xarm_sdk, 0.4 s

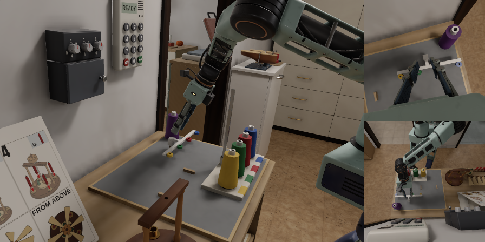R 608 116 116, 37 16 -92, 42 -91 1, 38. Base. Camera -117 764 499, 69 -63 -35, -65 -76 8
arm.set_servo_cartesian([608.0, 116.2, 115.6, 179.6, -23.7, 25.1])
arm.set_gripper_position(234)
base.move(0.0, 0.0, 0.0)

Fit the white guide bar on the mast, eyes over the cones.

arm.set_servo_cartesian([620.7, 117.2, 102.2, 179.2, -25.0, 24.0])
